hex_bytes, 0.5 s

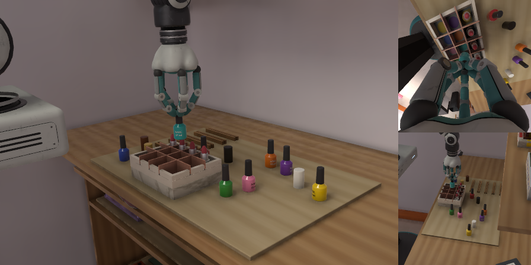R -58 222 895, 0 100 0, 82 0 -58, 10, tips 0 -13 145, 12 -4 145, 8 10 146, -8 11 145, -13 -4 146. Base. Camera 1270, -1 30 95, 100 5 0

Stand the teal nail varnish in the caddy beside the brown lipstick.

7D47D5861800800800FFF800800800800800800800800800800800800800800800800800800
